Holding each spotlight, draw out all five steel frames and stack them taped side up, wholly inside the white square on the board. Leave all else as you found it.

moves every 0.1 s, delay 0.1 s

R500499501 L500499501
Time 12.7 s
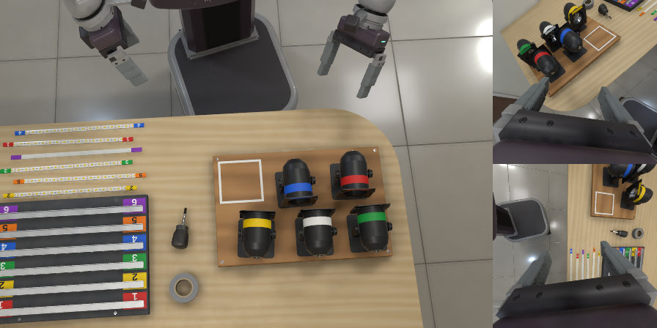C574 R453746371535592482524473407094e456653434 L556764368473570434431534564094e558664439

R500497501 L500497501
R500490500e500491500 L500490500e500491500
R500482500e500482500 L500482500e500483499
R500476501e500478501 L500476501e500477501
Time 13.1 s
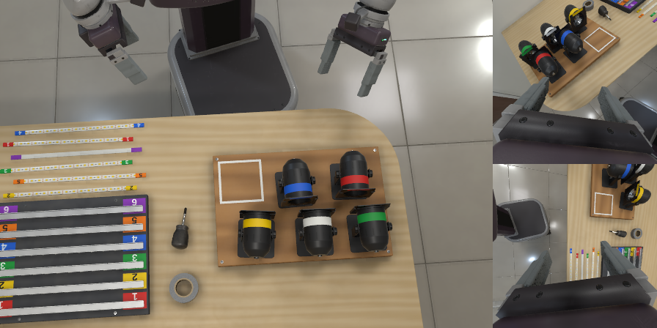C574 R453742371535592482524473407094e456652435 L556761368473570434431534564094e558663439

R500475501e501479502 L500475501e499477503
R500476501e501479502 L500476501e499478502
R500478501e500479500 L500478501e500479500
R500481501e499479498 L500481500e501480498
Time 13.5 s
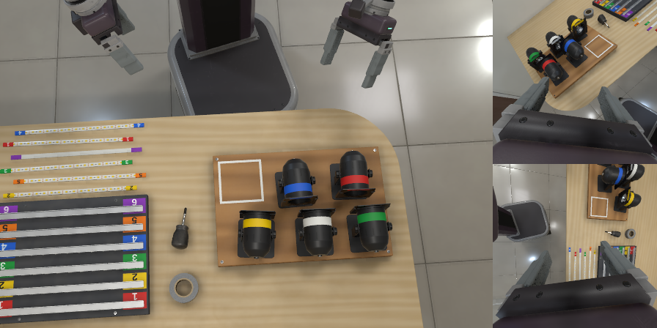C574 R453732372535592482524473407094e456642435 L556751368473570434431534564094e558653440

R500488500e498481496 L500487500e502485495
hold
hold
R500499501 L500500501
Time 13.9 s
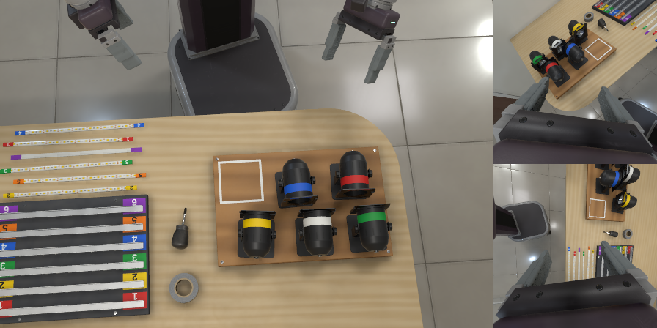C574 R453728371535592482524473407094e456635434 L556747368473570434431534564094e558646439

hold
hold
B502500500
B510500500
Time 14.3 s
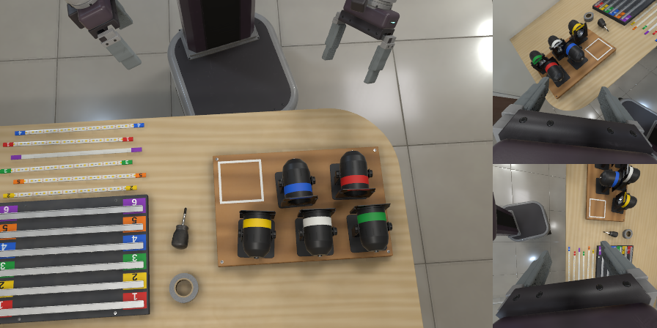C574 R453728371535592482524473407094e456635434 L556746368473570434431534564094e558647439

B522499500
B534499500
B545498500
B554498500
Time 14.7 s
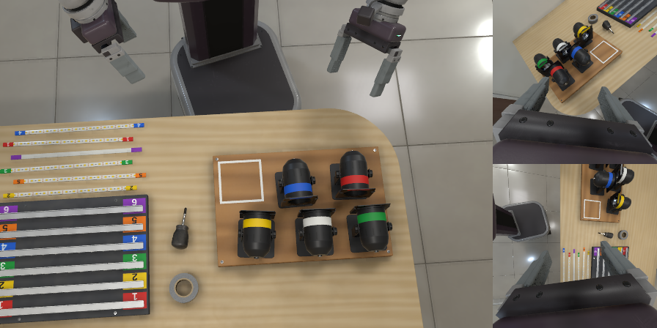C574 R456728362535592482524472407094e458635426 L559746358473569433431534564094e561647430

B559498500
B562498500
B562498500
B559498500
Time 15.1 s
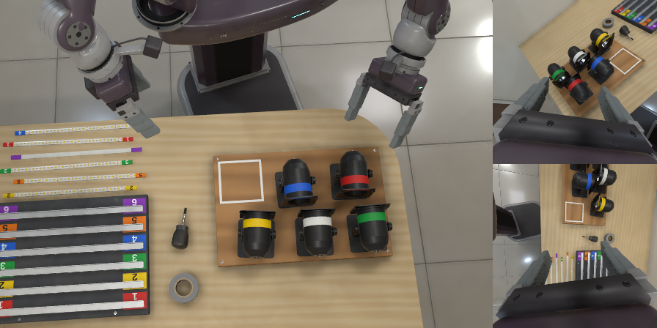C574 R464728336535592482524473407094e465635402 L567747332473570434431534564094e568647406

B554498500
B546499500
B536499500
B523499500
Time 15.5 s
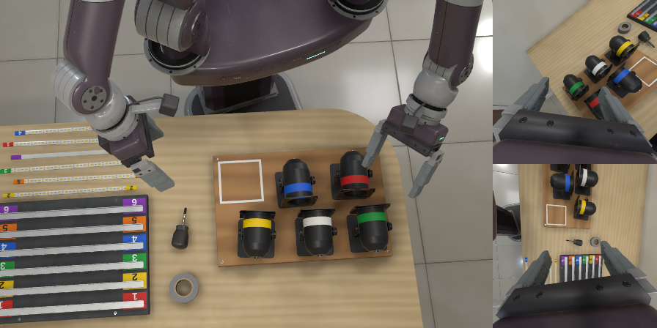C574 R471728314535592483524473407094e472635380 L574747311472570434431533564094e575647384

B510500500
hold
hold
hold
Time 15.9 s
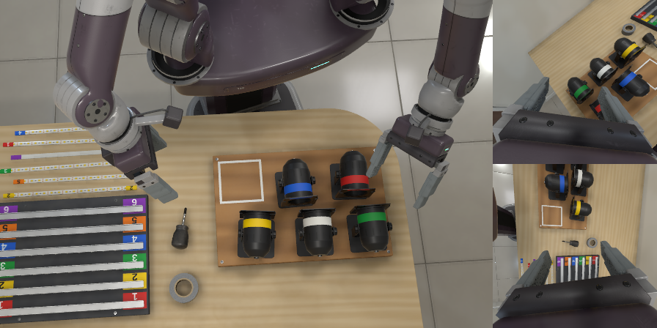C574 R471728311535592482524473407094e474635374 L575746308473570434431534564094e576646379

hold
hold
hold
hold
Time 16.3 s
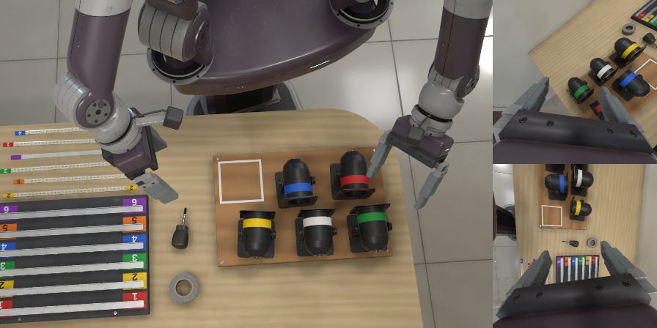C574 R472728311535592482524473407094e474635374 L575747307472570434431534564094e577647378

hold
hold
R508499500499495501500 L497499503500501499500
R516499500498488502500 L494498506500502498500
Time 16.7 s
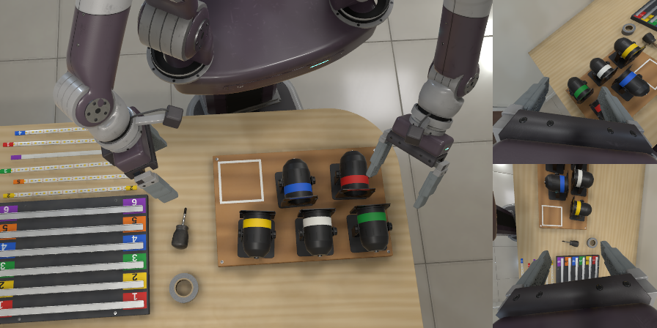C574 R472728311535592482525473407094e474635374 L575746308473570434431534564094e577647378

R519500501496479503500 L491499509499507496500
R520501502493471504500 L490500511498511494500
R520502501492468505500 L491501510498513493500
R518503501492467505500 L492502509498513493500
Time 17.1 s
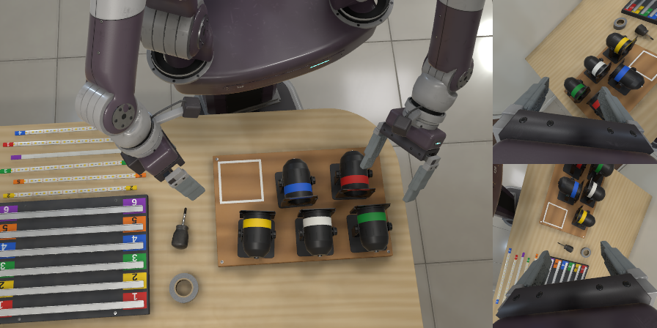C574 R480729311535593488556469423094e474635374 L571746311470571436442540571094e575646381

R516504501492466505500 L493503508498513493500
R515504501492467504500 L493503508498513493500
R515504501492467504500 L493503508497513493500
R516505501493467504500 L492504508497514493500
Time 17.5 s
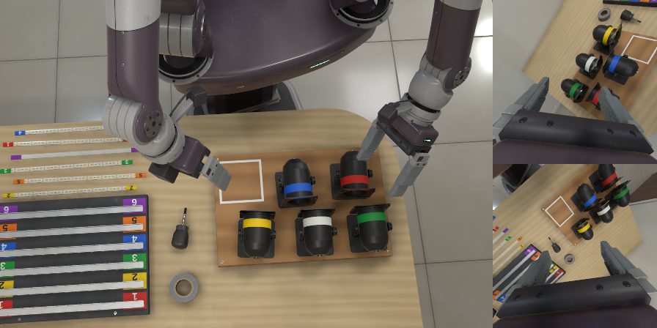C574 R487731311532595493588468464094e474635372 L568748315466572440462548579094e575646381

R516506501493467503500 L492504509497514493500
R516506500493467502500 L493504509497513494500
R516506500494467502500 L492505509497513494500
R516507501494467503490 L492505508497514494480
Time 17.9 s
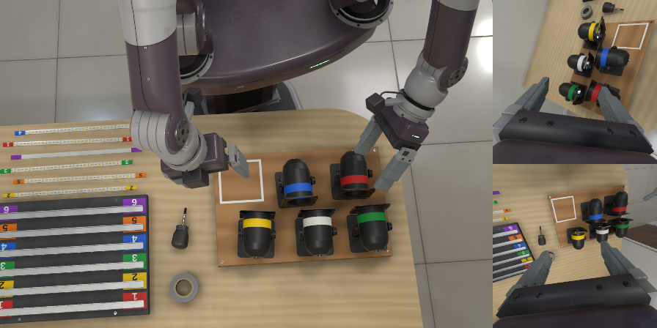C574 R495733311529596499595472515094e475636368 L564750318461573443483555582094e574647382

R516507501494466502500 L492506509496514494500
R517507501494466502500 L493506509496513494500
R517508501494467501500 L492506509496513494500
R517509500494467501500 L492506509496514494500
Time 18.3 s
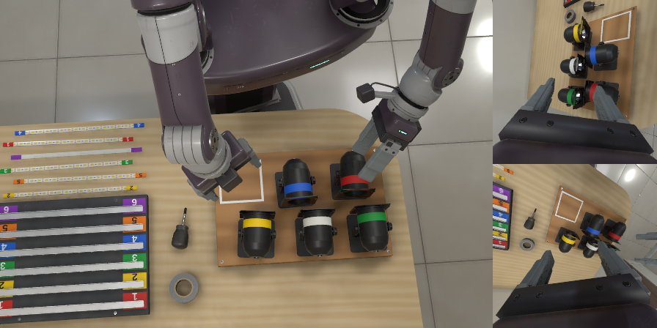C574 R502737311524597504575479562084e477637362 L561753322457574447506560580074e574648381

R516509500495467501500 L492506508496514495500
R516509500495467501500 L492507508496514495500
R516509500495466500500 L492507509495513495500
R516510500495466500500 L492507509495513495500
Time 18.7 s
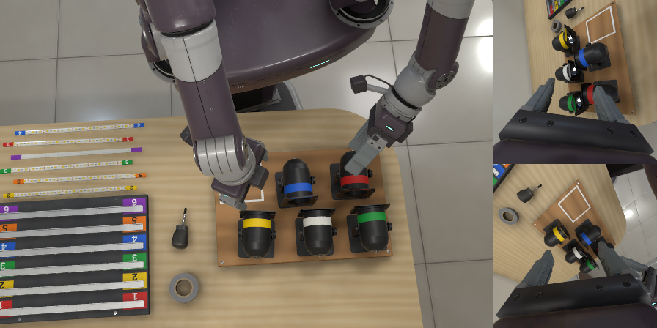C574 R509742311519598508535486593084e481638356 L558756325453574452527564572074e574650380

R516510501495467500500 L493507508495514495500e503504493
R516510500495467500500 L493507508495514496500e504504490
R516510500496466500500 L492507508495513496500e503504491
R516511500496466499500 L492507508494513496500
